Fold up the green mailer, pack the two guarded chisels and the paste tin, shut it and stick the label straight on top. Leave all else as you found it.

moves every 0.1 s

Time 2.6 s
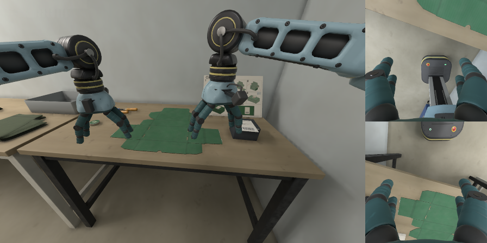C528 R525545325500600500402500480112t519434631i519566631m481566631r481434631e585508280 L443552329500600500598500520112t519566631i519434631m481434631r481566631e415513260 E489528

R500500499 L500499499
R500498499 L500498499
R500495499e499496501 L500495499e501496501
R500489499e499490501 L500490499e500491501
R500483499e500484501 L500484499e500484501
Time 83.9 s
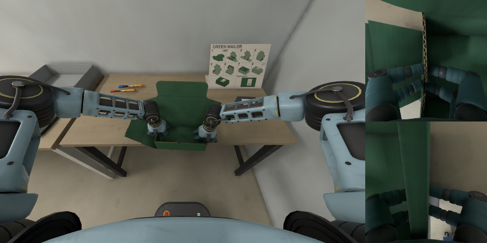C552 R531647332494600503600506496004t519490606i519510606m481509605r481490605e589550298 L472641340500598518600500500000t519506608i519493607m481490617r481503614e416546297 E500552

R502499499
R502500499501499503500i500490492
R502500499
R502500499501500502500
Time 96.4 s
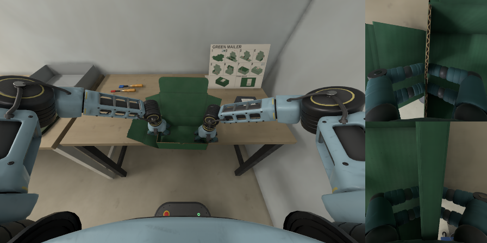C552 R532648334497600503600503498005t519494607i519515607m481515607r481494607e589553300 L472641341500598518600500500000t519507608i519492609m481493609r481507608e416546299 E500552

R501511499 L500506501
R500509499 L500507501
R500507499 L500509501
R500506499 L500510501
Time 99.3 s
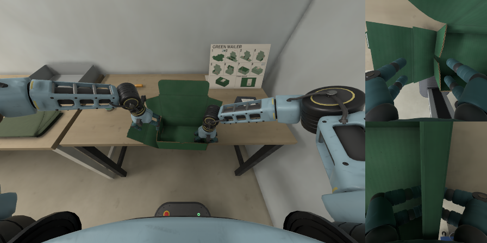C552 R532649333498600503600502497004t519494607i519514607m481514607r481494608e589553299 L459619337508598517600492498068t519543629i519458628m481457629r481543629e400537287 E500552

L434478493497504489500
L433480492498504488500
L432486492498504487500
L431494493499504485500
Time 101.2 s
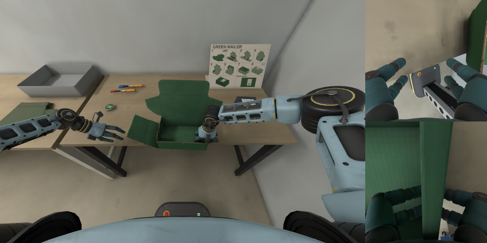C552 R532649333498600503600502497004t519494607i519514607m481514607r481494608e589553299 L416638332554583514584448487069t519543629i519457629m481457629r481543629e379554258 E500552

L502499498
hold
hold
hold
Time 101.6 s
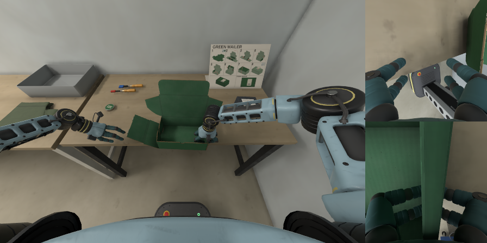C552 R532649333498600503600502497004t519494607i519514607m481514607r481494608e589553299 L417638332554583514584448487069t519543629i519457629m481457629r481543629e379554258 E500552

L515495500
L529490500500500499500
Rt500504497i500491494m500492495 L540482501
L542476503500500498500
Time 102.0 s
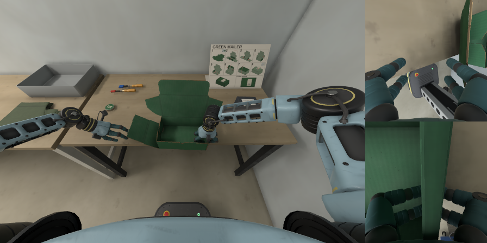C552 R532649333498600503600502497004t519494607i519514607m481514607r481494608e589553299 L425634332554583514584448487069t519543629i519457629m481457629r481543629e379553258 E500552

L543472503
L544472503499500499500e504490511
Re496500502 L545473503498500501500e506488516
L546475503497500502500t500501500e509487520
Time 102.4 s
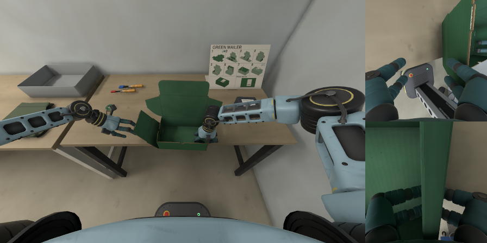C552 R532649333498600503600502497004t519494607i519514607m481514607r481494608e589553299 L439626333554583513584447488069t519542629i519457629m481457629r481543629e380551261 E500552

L547478503496500503500e512487525
L549481503496500503500
L550484503496500503500
L550487503496499502500
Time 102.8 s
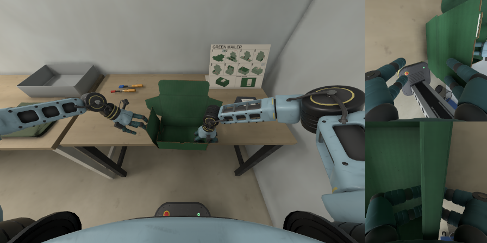C552 R532649333498600503600502497004t519494607i519514607m481514607r481494608e589552299 L454620334551585509586450490069t519543629i519457629m481457629r481543629e384547269 E500552

L550494503
L550502502498500501500
L546514500e526499532
L541524500500500501500e527501530
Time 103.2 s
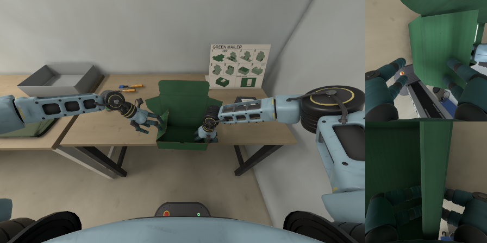C552 R532649333498600503600502497004t519494607i519514607m481514607r481494608e589553299 L469622335550586507587451491070t519543629i519457629m481457629r481540629e391545279 E500552

L533530499500499504500r500504500
L524531498500499506500
L514522499501499506500r500504500
L507512499r500503500
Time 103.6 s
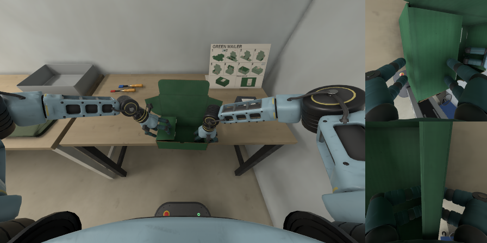C552 R532648333498600503600502497004t519494607i519514607m481514607r481494608e589552299 L476629335545589508589455492070t519543629i519457629m481457629r481543629e399545287 E500552

hold
hold
hold
Lr500501501
L502504499500500503500t500491491i500514484m500515484r500485485
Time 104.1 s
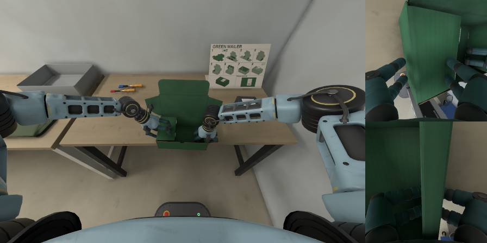C552 R532648333498600503600502497004t519494607i519514607m481514607r481494608e589552299 L477630335544589508589456492070t519543629i519457629m481457629r481544629e400544288 E500552

L503510498499499507500t500485483i500515483m500515483r500484483
L504514497499499510500t500486485m500513485e517501513
L503515498499499512500t500491488i500493505m500493505r500490489e519502514
L502513499499499513500t500493494r500494496e519500513
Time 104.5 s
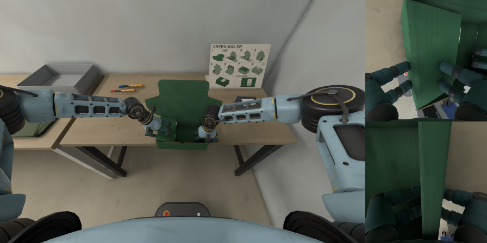C552 R532648333498600503600502497004t519494607i519514607m481514607r481494608e589552299 L477634335537593507593464493043t519527612i519468615m481468616r481529613e404544291 E500552

L501514499499499514500t500500501i500506498m500506498r500497501e522499514
L499513500499499514500i500512492m500512492e523501514
L498513501499499514500t500499500i500515488m500515488r500496499e520506512
L498513501499499514500e519509511
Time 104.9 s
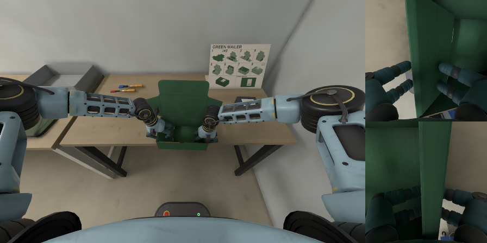C552 R532649333498600503600502497004t519494607i519514607m481514607r481494608e589552299 L477638335522597506597478495039t519526612i519471615m481471615r481526612e410545295 E500552

L499513501499499514500e521507511
L499512500499499514500r500497499
L499512500499499514500i500505498m500505498r500497500
L498512500499499512500t500499499m500504498r500497499
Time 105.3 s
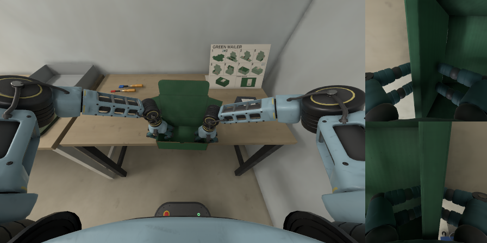C552 R532649333498600503600502497004t519494607i519514607m481514607r481494608e589552299 L475641335509599505600491496031t519524610i519476610m481476610r481522609e417546298 E500552

L497511500499500508500t500498499i500502499m500502499r500500499
L497509500499500504500m500501499r500501500
L498507499i500501499m500501499
hold
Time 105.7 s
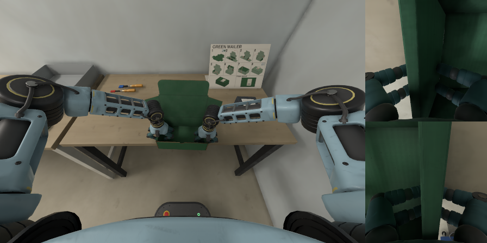C552 R532648333498600503600502497004t519494607i519514607m481514607r481494608e589552299 L474644335500600503600500497028t519522609i519478609m481478609r481522608e420547299 E500552

L499503499
Lr500500501
R500500500500500500500 L500500500
hold
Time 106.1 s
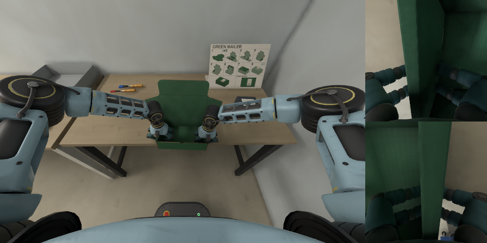C552 R532648333498600503600502497004t519494607i519514607m481514607r481494608e589552299 L474645335500600503600500497027t519522609i519478609m481478609r481522609e420547299 E500552

hold
R500500499
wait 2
L499499498
L499499497r500499500
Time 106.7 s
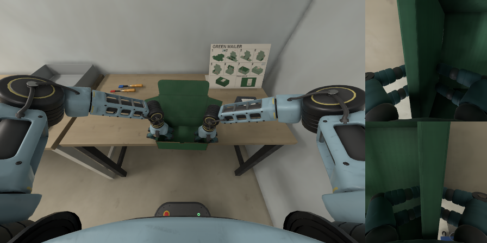C552 R532648332498600503600502497004t519494607i519514607m481514607r481494608e589552299 L474645335500600503600500497028t519522609i519478609m481478609r481523609e420547299 E500552

L498500497
L498502497t500500499
L498503498499500500500
hold
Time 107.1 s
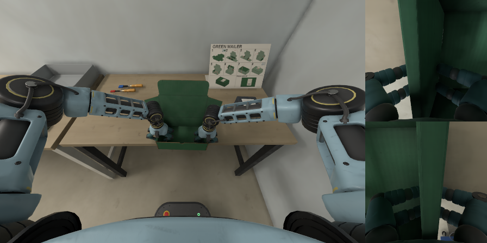C552 R532648332498600503600502497004t519494607i519514607m481514607r481494608e589552299 L474645334500600503600500497028t519522609i519478609m481478609r481523609e419547299 E500552

L499503499r500498500
L500503499
L500503499
L499503499t500500501
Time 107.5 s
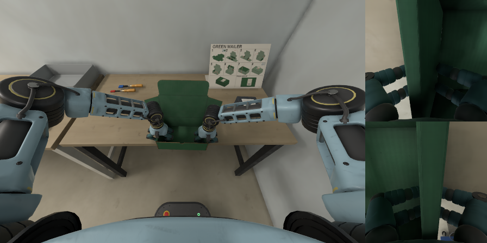C552 R532648332498600503600502497004t519494607i519514607m481514607r481494608e589552299 L473646334500600502600500497028t519522608i519478609m481478609r481522609e420548299 E500552

L499503499
hold
hold
Lr500500499
Lr500501500
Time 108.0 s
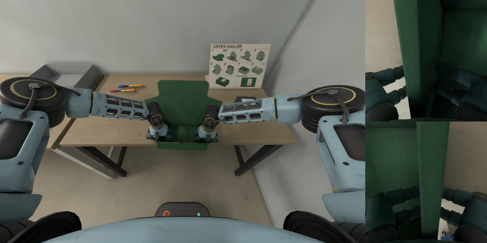C552 R532648332498600503600502497004t519494607i519514607m481514607r481494608e589552299 L473647334500600502600500497028t519522609i519478609m481478609r481521609e420548299 E500552

hold
Lt500495499i500505500m500505500
L500500499t500499500
L501500499500500499500i500505500
L500500499500500498500t500497498i500503498m500503498r500496498
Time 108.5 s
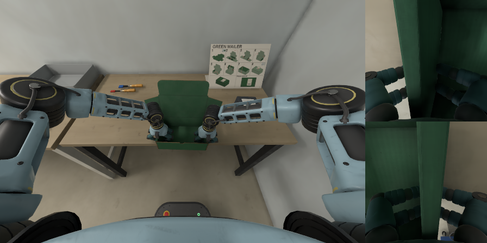C552 R532648332498600503600502497004t519494607i519514607m481514607r481494608e589552299 L473647334500600502600500497024t519521609i519481609m481481609r481522609e420548299 E500552

L500500499500500497500t500492495i500509494m500508494r500489494
L499500499500500497500t500488493i500514490m500514490r500484490
L498500500500500497500t500489493i500514489m500514490r500485490
L498500499500500497500i500513490r500487491
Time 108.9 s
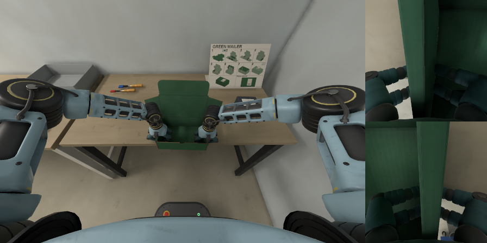C552 R532648332498600503600502497004t519494607i519514607m481514607r481494608e589552298 L473647334504600502600497497015t519516607i519485607m481485606r481516606e418548298 E500552

L499499499500500497500t500494496i500511492m500511493r500490494
L500499499500500497500t500496497i500508495m500508495r500493496
L500499499i500507496m500507496r500494497
L499499499500500498500
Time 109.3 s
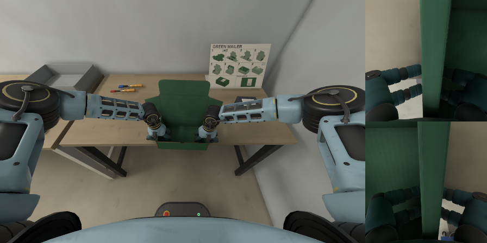C552 R532648332498600503600502497004t519494607i519514607m481514608r481494608e589552298 L472647334507600502600493497009t519513606i519488605m481488605r481513605e416549297 E500552

L499499499500500497500
L499499499
L499499499500500497500m500505497
Lr500494496
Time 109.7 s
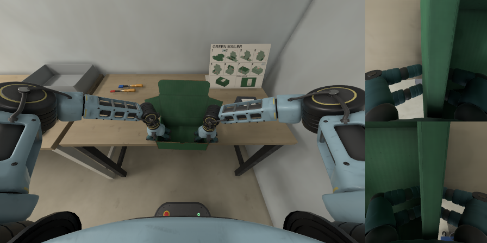C552 R532648332498600503600502497004t519494607i519514607m481514608r481494608e589552298 L472647334510600502599490497008t519513606i519489605m481489605r481513605e414549297 E500552

hold
Li500505497
hold
Lt500497497
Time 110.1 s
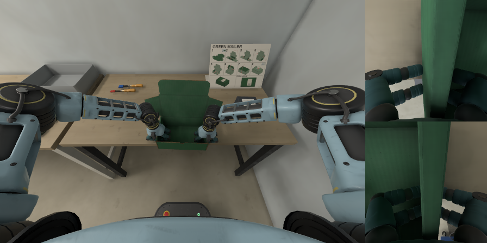C552 R532648332498600503600502497004t519494607i519514607m481514608r481494608e589552298 L472647334511599502599489497007t519513606i519490605m481490604r481513605e414550296 E500552

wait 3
L499499499
hold
hold
Lm500504498
hold
hold
Rt500504498m500492494 Lt500496496i500505497m500505497r500493495
Li500506496m500505496r500493494
Lt500491494i500511495m500510495r500488493
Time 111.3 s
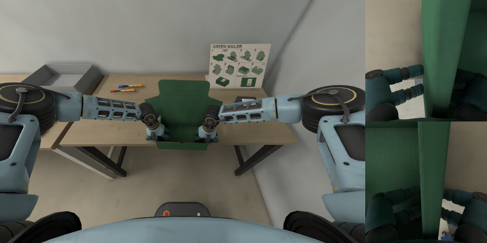C552 R532648332498600503600502497004t519494608i519514607m481514607r481494608e589552298 L472647334511599502599489497005t519512606i519491604m481491604r481512605e414550296 E500552

L500499499500501499500t500491494m500510495r500488493
hold
Lt500492495i500510494
hold
L500499499501500499500r500488491
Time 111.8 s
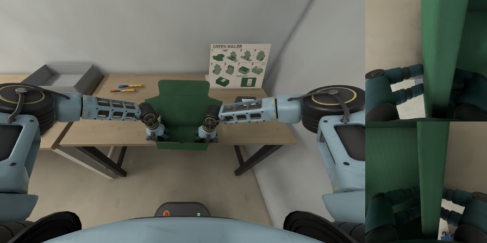C552 R532648332498600503600502497004t519494608i519514607m481514607r481494608e589552298 L472647334511599502599489496003t519511606i519491606m481491605r481511606e413550296 E500552

Lm500510494
hold
hold
L500498498500500505500t500493494i500509494m500508495r500490492
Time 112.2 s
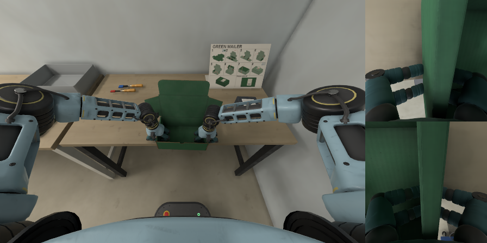C552 R532648332498600503600502497004t519494608i519514607m481514607r481494608e589552299 L472647334512599502599488496003t519511607i519491606m481491606r481511606e413550296 E500552

L499499498500499510500t500495496i500506496m500505497r500493494e513499506
L499500498501499514500t500496497i500504498m500503499r500494496e517503508
L500503499501500514500t500497498i500503499m500502499r500496497
L500506499501500510500t500498498i500502499m500502499r500497498
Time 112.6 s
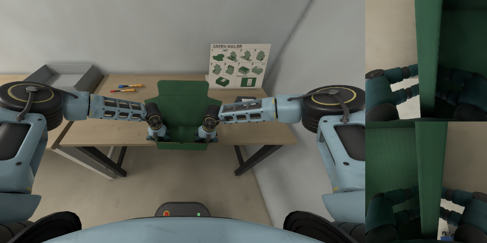C552 R532648332498600503600502497004t519494608i519514607m481514607r481494608e589552299 L471648334498600503600502497004t519511607i519490607m481490607r481511606e417550298 E500552

L500509499t500498499m500502500r500498499
L499512498t500499499i500502499m500501500
L499514498r500499500
L499515498i500501500
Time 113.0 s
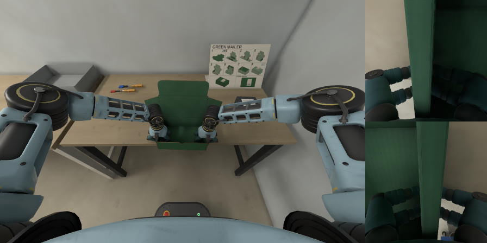C552 R532648333498600503600502497004t519494608i519514607m481514607r481494608e589552299 L471649335495600503600505497005t519511605i519490606m481490607r481511605e419551300 E500552

L498515498t500500501i500502499m500502499
Lr500500501
hold
Lt500500501
Li500502500
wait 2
R500499502500499500500i500492495 L498511498t500498499i500504498m500504498r500497499
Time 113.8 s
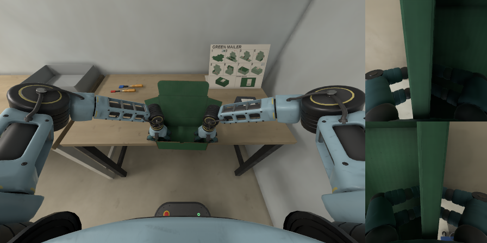C552 R532648333498600503600502497004t519494608i519514607m481514607r481494608e588552300 L471649335495600503600505497006t519511607i519489606m481490607r481512606e420552300 E500552

R500497503500498500500 L499508498500499500500t500497498i500506497m500505497r500495497
R500496504500497500500i500493496m500493495r500509493 L499506497
R500495503500497499500i500493495 L499503497500498500500m500505497
Rm500494495 L499501496
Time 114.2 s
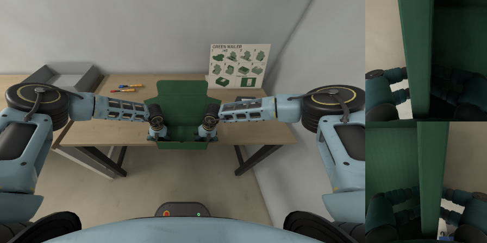C552 R532648333498600503600502500004t519494608i519514607m481514608r481494608e589552299 L471649334495600503600505498005t519511606i519490606m481490606r481511606e420551299 E500552

L499498496
R501498499 L500496496500499500500
R501498499 L500494496
L500494497501499500500
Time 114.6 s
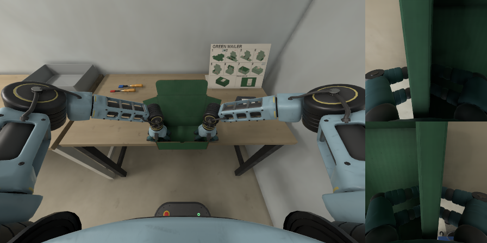C552 R532647333499600503600501500004t519494608i519514607m481514608r481494608e589551298 L471648333495600502600505500005t519511607i519490607m481490607r481512607e419550299 E500552

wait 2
L499499499500500500500
hold
R500500499500500500500
B502500500
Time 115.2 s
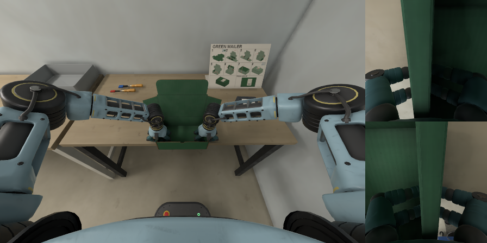C552 R532647333498600503600502501004t519494608i519514607m481514608r481494608e589551298 L471647333495600503600505500005t519511607i519490607m481490607r481512607e419550299 E500552

B509500500
L500500499i500505496 B519500500
B528500500
B536500501
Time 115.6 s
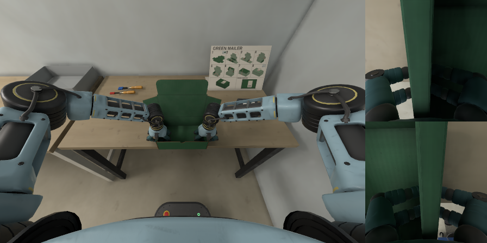C552 R532647334498600503600502501004t519494608i519514607m481514608r481494608e589552300 L471647334494600503600505500005t519511607i519490607m481490607r481512607e419550300 E500552

B543500501
B548500501
B551501500
B551501500
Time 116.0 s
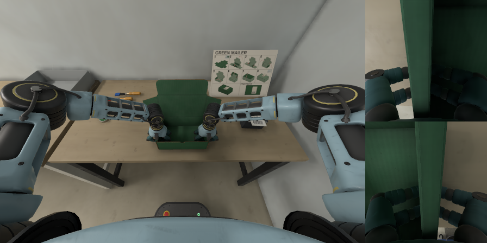C552 R532647333498600503600502501004t519494608i519514607m481514608r481494608e589552299 L471647333495600503600505500005t519511607i519490607m481490607r481512607e419550299 E500552

B550500501
B546500501
B541500501
B534500500
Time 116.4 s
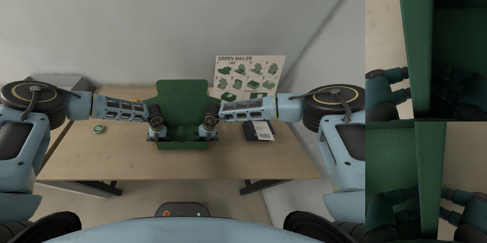C552 R532647333498600502600502501004t519494608i519514607m481514608r481494608e589551297 L471648332495600502600505500005t519511607i519490607m481490607r481512607e419550298 E500552

B526500500
B516500500
B507500500
hold
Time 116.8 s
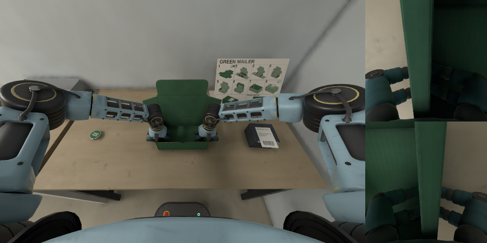C553 R532647332498600502600502501004t519494608i519514607m481514608r481494608e589551297 L471647332495600502600505500005t519511607i519490607m481490607r481512607e419550297 E500552

hold
hold
hold
hold
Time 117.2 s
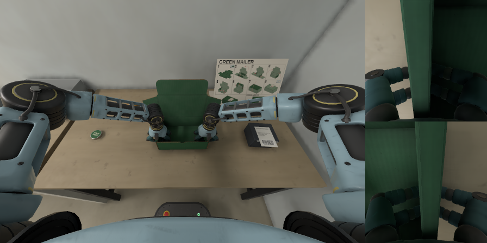C552 R532647333498600503600502501004t519494608i519514607m481514608r481494608e589551299 L471647333495600503600505500005t519511607i519490607m481490607r481512607e419550299 E500552

hold
hold
R500500498t500503498i500495497m500495497r500506495 L500500498500500500500i500504497m500503497r500496497
R500502499t500501499i500498499m500498499r500502498 L500502499t500499499i500501499m500501499r500499499
